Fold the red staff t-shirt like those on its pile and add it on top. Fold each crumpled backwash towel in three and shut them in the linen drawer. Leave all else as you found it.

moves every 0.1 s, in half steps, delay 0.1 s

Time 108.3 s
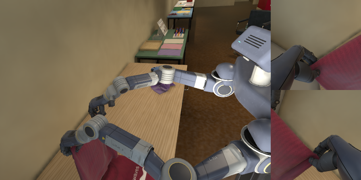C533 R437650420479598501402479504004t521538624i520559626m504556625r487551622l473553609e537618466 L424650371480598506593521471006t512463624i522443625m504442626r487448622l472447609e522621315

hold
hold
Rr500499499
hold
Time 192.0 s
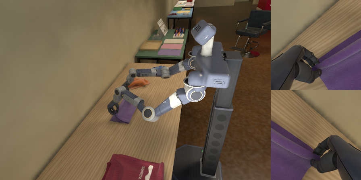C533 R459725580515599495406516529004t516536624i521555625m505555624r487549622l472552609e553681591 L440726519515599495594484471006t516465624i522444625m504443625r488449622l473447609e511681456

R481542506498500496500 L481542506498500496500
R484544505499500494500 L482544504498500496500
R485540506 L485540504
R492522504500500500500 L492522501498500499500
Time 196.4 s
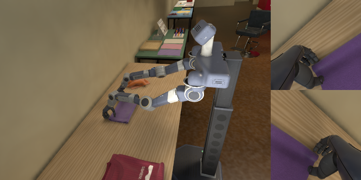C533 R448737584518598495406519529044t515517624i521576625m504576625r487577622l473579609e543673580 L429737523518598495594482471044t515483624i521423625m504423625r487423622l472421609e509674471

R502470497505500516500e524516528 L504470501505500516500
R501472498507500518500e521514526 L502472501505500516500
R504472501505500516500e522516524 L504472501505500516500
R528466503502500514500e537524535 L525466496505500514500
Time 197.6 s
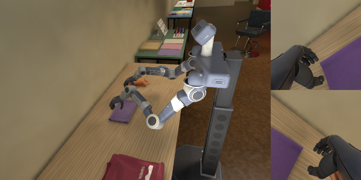C533 R469713588488599503405488530044t515517624i521576625m504576625r487577622l473579609e572691601 L448713520488599504595512471044t515483624i521423625m504423625r487423622l472421609e517689444

L512492497
hold
hold
hold
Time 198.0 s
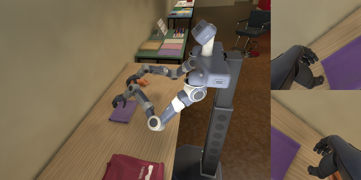C533 R474710589487599504406486530044t515517624i521576625m504576625r487577622l473579609e575693602 L452710519487599504595514471044t515483624i521423625m504423625r487423622l472421609e518690443

hold
hold
R501498498 L502498501
hold
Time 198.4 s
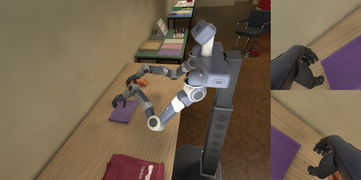C533 R474710589487599504405486530044t515517624i521576625m504576625r487577622l473579609e575693602 L452710519487599504595514471044t515483624i521423625m504423625r487423622l472421609e518690443

hold
hold
hold
B501497496
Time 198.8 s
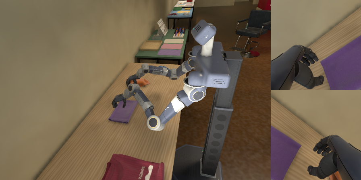C533 R474710589487599504405486530044t515517624i521576625m504576625r487577622l473579609e575692602 L452710519487599504595514471044t515483624i521423625m504423625r487423622l472421609e518690443

B504487486
L502500501499500502500 B508473471
B511460457
B513451446
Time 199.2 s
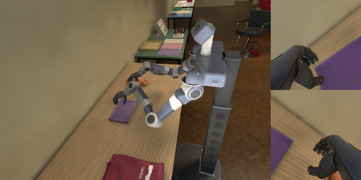C533 R479709603488599506407486535044t515517624i521576625m504576625r487577622l473579609e579692609 L453710535487599506593514465044t515483624i521423625m504423625r487423622l472421609e516690453

B514445440
B514443438
R503494492 B514445440
L503496492 B512452446
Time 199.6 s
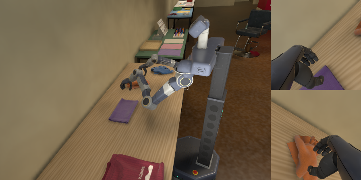C533 R503710653488599507416487552044t515517624i521576625m504576625r487577622l473579609e602693637 L466710590488599507585514449044t515483624i521423625m504423625r487423622l472421609e512690495

B510461456
B507473470
B504487485
hold
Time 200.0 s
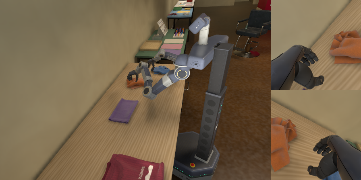C533 R524710680489599508422487561044t515517624i521576625m504576625r487577622l473579609e622692655 L479710623488599508578514439044t515483624i521423625m504423625r487423622l472421609e513690526

hold
hold
hold
hold
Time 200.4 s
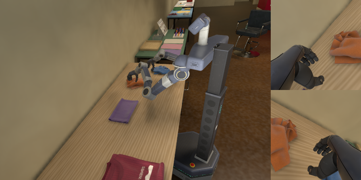C533 R523709678489599509422486561044t515517624i521576625m504576625r487577622l473579609e622692655 L478710621489599509578514439044t515483624i521423625m504423625r487423622l472421609e513690527

hold
hold
hold
hold
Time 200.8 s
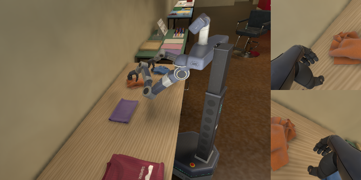C533 R523710680489599508422486561044t515517624i521576625m504576625r487577622l473579609e623692656 L478710622489599508578514439044t515483624i521423625m504423625r487423622l472421609e513690528

R498504489498506499500t500502500i500498500m500498500r500498500l500499500 L496504502498510499500t500497500i500501500m500501500r500502500l500502500
R497510480495514496500i500499500m500499500r500495500l500495500 L491508506497522498500t500494500i500505500m500505500r500505500l500505500
R496512475495516496500t501508499i500496499m500498499 L488510506495526496500r500505500
R495510474496516495500t500501500i500499500m500499500l500497500 L486510505495526496500t500496500i500505500m500505500r500504500l501505500
